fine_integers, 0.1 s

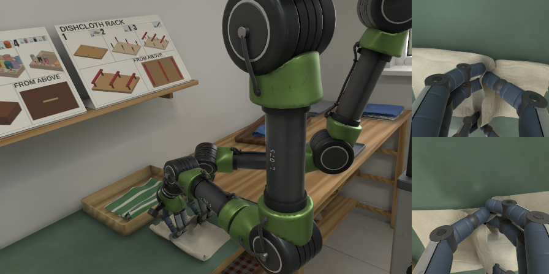R 520 74 25, -1 0 -100, -100 -5 1, 0, tips 0 4 143, 12 15 144, -12 13 147. L 498 184 40, 0 0 -100, 100 7 0, 0, tips 0 11 142, 12 -2 144, -12 -1 145. Base. Camera -198 627 635, 71 -62 -35, -69 -72 -12
52029,7360,2478,22668,-21644,-48,0,0,377,14292,1152,1497,14355,-1151,1346,14740,49755,18415,3974,21425,22937,-16,0,0,1084,14247,1152,-193,14443,-1151,-50,14501,0,0,0

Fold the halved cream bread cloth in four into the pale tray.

51901,7450,3409,22715,-21689,14,0,0,1495,13649,1152,1487,14298,-1152,-391,14089,49745,18437,4301,21417,22927,16,0,0,64,13810,1152,519,14105,-1151,944,13999,-7,12,0
